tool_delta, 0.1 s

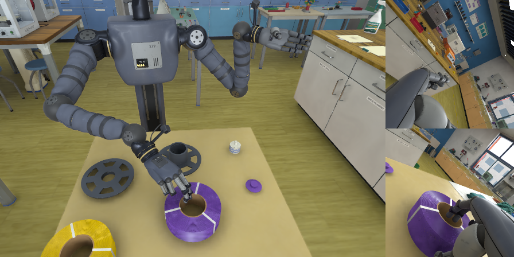R -39 570 417, 29 92 -27, 67 -40 -63, 64, tips 15 8 124, 24 86 125, 6 86 125, -10 40 66, -22 39 60. L 345 219 784, 23 -10 -97, -97 -15 -21, 96, tips 15 12 123, 21 -106 124, 4 -106 125, -13 -107 122, -28 -104 102. Base. Camera 621, 0 61 79, 100 -1 0

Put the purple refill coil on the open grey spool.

R500496508500500500501t500500500i500500500m500500500r500500500l500500500 L500500500 B500500500
